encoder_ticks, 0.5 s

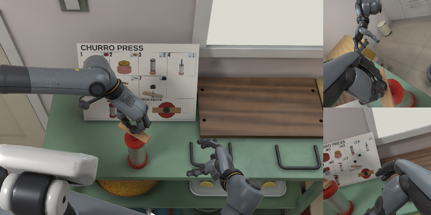R joints -8 75 -38 129 4 -13 110, 443 -148 202, 6 76 -65, 100 -9 -1, 88, tips 17 -5 123, 28 99 125, 6 99 125, -13 40 66. L joints 67 66 -74 119 106 -49 -40, 468 63 239, 1 1 -100, 11 99 1, 14, tips 17 -33 123, 25 -63 124, 6 -64 124, -13 -40 63. Torso joints 780. Base. Camera -59 -193 1223, 52 17 -84, 31 -95 0
1958,2902,1610,3514,2098,1904,3296,88,17,-5,123,28,99,125,6,99,125,-13,40,66,2810,2805,1202,3402,3249,1493,1589,14,17,-33,123,25,-63,124,6,-64,124,-13,-40,63,780,0,0,2048

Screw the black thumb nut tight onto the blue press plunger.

1958,2900,1609,3512,2097,1906,3294,88,16,-6,123,28,99,125,6,99,125,-13,41,65,2858,2584,1239,3139,3407,1065,990,0,17,-37,122,25,-60,124,6,-61,123,-13,-40,62,782,0,0,2048
